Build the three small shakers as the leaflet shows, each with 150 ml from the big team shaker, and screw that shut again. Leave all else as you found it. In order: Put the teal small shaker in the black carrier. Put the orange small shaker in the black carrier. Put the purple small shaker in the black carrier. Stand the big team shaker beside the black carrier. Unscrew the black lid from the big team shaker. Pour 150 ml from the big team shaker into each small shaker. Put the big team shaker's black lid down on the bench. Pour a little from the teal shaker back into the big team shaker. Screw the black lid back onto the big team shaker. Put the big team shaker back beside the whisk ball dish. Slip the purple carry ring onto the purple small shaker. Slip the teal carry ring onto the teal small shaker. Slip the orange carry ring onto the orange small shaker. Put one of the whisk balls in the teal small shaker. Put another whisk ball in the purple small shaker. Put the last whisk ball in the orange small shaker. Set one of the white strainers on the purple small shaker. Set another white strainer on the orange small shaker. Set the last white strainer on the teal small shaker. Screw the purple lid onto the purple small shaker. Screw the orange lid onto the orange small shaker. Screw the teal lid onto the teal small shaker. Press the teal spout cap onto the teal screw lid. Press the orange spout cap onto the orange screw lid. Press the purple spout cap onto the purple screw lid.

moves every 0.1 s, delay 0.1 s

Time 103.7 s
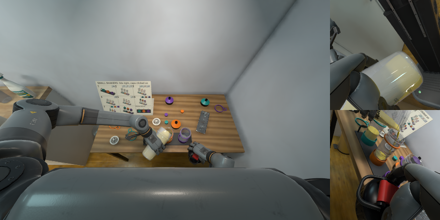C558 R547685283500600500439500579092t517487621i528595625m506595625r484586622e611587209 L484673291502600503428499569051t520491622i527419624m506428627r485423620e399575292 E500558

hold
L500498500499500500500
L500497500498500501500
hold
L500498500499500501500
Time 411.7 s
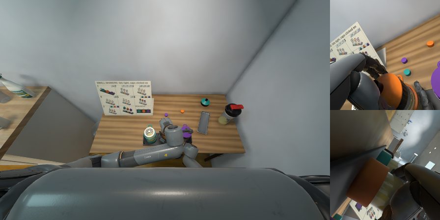C558 R500693323464514592407500463075t517495624i527587625m506584625r484586621e560621231 L505660316500600500534500406069t517497624i527412625m506410625r486457556e429617258 E500558

Ri499488500m500488500r501488500
Ri499488500m500488500r501488500
Ri499488500m500493500r501489500
Ri499495500m500495500r501494500
Rt500511502i500496499m500498499r500496500
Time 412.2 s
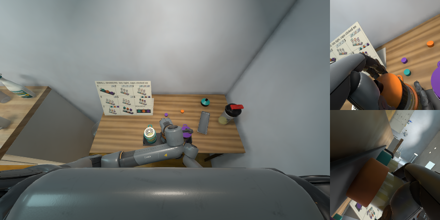C558 R500693323464514592407500463056t517494624i525568625m506566625r486565621e560621231 L505660316500600500534500406069t517497624i527412625m506410625r486457556e429617258 E500558

Rt501529501i499488496m500493497r500497500
Rt502545497i498480493m500490496
Rt502542494i498479492m500490496r501493497
Rt502537491i498477492m500490497
Rt502537489i498472492m500488498
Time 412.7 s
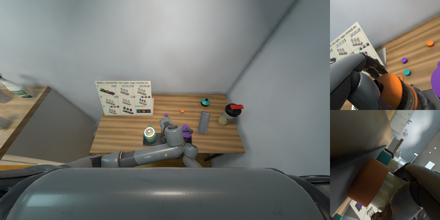C558 R500693323464514592407500463028t518515624i525564623m506556621r486563621e560621231 L505660316500600500534500406069t517497624i527412625m506410625r486457556e429617258 E500558

Rt502536489r500497499
Ri498472491m500489498
Rt502539489i497470489m500489496r500498500
L502502499
L504505499
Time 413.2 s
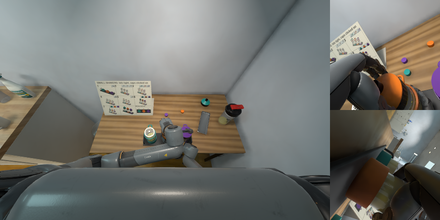C558 R500693323464513592407500463025t518514622i525561624m506550622r486559619e560621231 L505660316500600500534500406069t517497624i527412625m506410625r486457556e429617258 E500558

Rt503542489i497470488m500489496r500498500 L505507499499500501500
L503508499
Rt503540490i497470489 L501506499
Rt503539490i498471489
Rt503537492i498471490m500490496 L500500500
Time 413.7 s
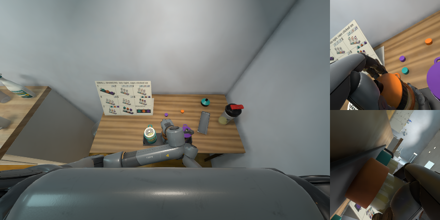C558 R500693323464513592407500464026t517513622i525561625m506550623r486557620e560621231 L506663316499600499534500406069t517497624i527412625m506410625r486457556e430617258 E500558

Rt502535493i498471490
Rt502533494i498472491
Rt502532495i498472491
Rt501531495i498472491m500491496
Rt501530496i498472491m500492497
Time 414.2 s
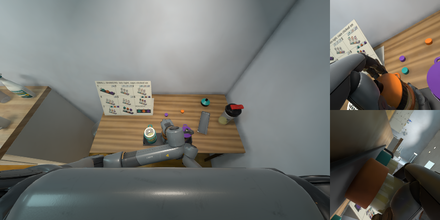C558 R500693323464513592407500464029t518511622i525565627m506549624r487557619e560621231 L506663316499600499534500406069t517497624i527412625m506410625r486457556e431617258 E500558

R503500500t501530496i498473491 L502500500
Rt501529496r500500501
Ri498474492 L501499499
hold
Rt502532495i498473491m500491496r500498499
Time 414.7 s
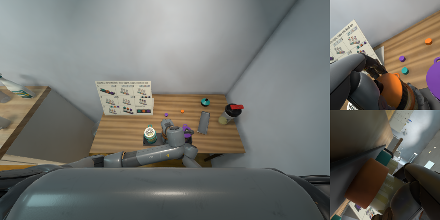C558 R500693323464513592407499464030t517511622i525563626m506550625r487557620e560621231 L506663316499600499534500406069t517497624i527412625m506410625r486457556e431617258 E500558

L501503500
L500505500
L500506499
L500506499
L501506500
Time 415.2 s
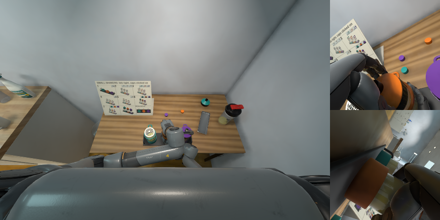C558 R500693323464513592407500464029t518511622i525563626m506550625r487556620e560621231 L506665316499600499534500406069t517497624i527412625m506410625r486457556e431618258 E500558

L501505500
L501504500
L501504500
L501503500
L500503499
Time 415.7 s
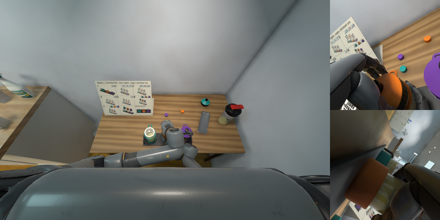C558 R500693323464513592407500464029t518511622i525563626m506550625r487556620e560621231 L506668316499600499534500406069t517497624i527412625m506410625r486457556e431618258 E500558

hold
L500502499
Rt501531495
hold
hold
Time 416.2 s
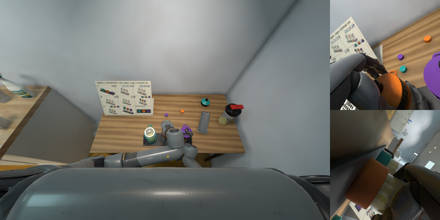C558 R500693323464513592407500464029t518511622i525563626m506550625r487556620e560621231 L506668316499600500534500406069t517497624i527412625m506410625r486457556e431618258 E500558

L500502499
L500503499500501500500
L500504499499510500500e488496506
L500504499499521500500e476491511
L500504500499535500500e463484516
